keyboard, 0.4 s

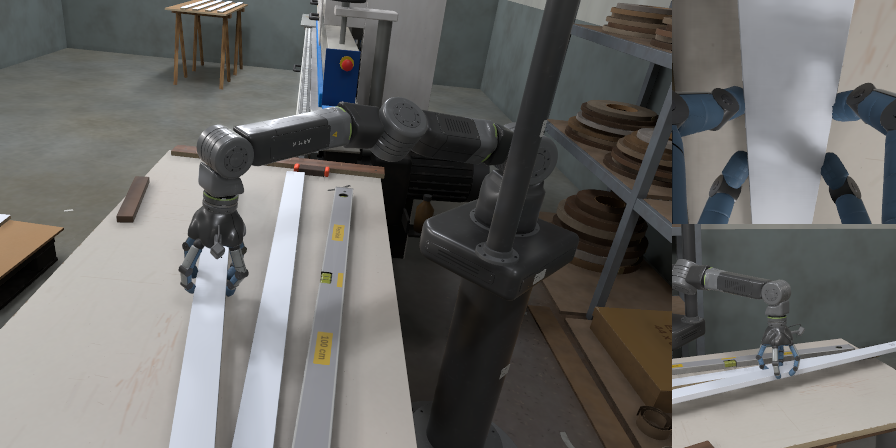R -177 554 845, -9 100 -1, -82 -7 57, 65, tips 0 -41 145, 42 8 145, 8 40 145, -37 -7 145. Camera 610, 4 44 90, 100 -9 0

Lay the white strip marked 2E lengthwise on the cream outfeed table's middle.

> r1 w3 x15 index 1 -1 0 middle -4 0 -1 ring 1 5 -1
